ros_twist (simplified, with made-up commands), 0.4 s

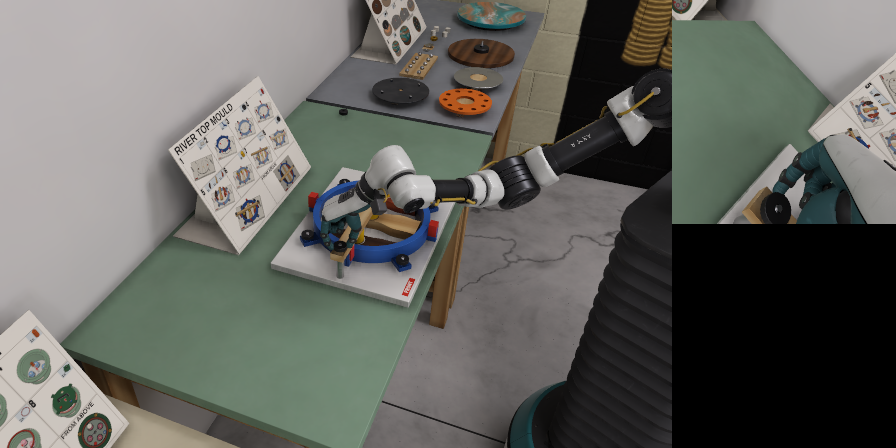R 540 -559 116, 0 0 -100, 65 -76 0, 12, tips 10 28 124, 20 65 126, 6 44 70, -10 42 62, -22 41 56. Base. Camera 1229 200 970, -53 -59 -61, -74 67 -1

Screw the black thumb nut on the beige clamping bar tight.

twist: {linear: {x: 0.000, y: 0.000, z: 0.000}, angular: {x: 0.00, y: 0.00, z: 0.00}}
gripper: {position: 0.016}
thumb: {thumb_x: -0.005, thumb_y: -0.043, thumb_z: 0.006}
index: {index_x: -0.009, index_y: 0.043, index_z: 0.008}
middle: {middle_x: 0.000, middle_y: 0.000, middle_z: 0.000}
ring: {ring_x: 0.000, ring_y: 0.000, ring_z: 0.000}
little: {little_x: 0.000, little_y: 0.000, little_z: 0.000}
cmd_vel: {linear: {x: 0.000, y: 0.000}, angular: {z: 0.000}}
